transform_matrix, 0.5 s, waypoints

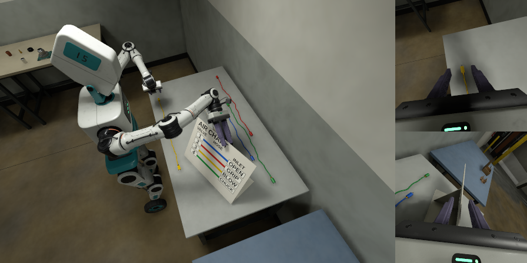R 591 -359 260, 0 -83 -56, -81 -33 49, 44. L 311 344 118, 4 54 -84, 100 -8 0, 60. Base. Camera 348 -841 1102, 12 58 -81, 94 -32 -9
right matrix: 0.588 -0.809 0.000 0.591 -0.450 -0.327 -0.831 -0.359 0.672 0.488 -0.556 0.260; gripper: 0.044
left matrix: 0.067 0.997 0.040 0.311 0.836 -0.078 0.543 0.344 0.544 -0.003 -0.839 0.118; gripper: 0.060
base: 0.000 0.000 0.000

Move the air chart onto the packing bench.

right matrix: 0.584 -0.812 0.004 0.582 -0.454 -0.331 -0.827 -0.361 0.673 0.481 -0.562 0.239; gripper: 0.004
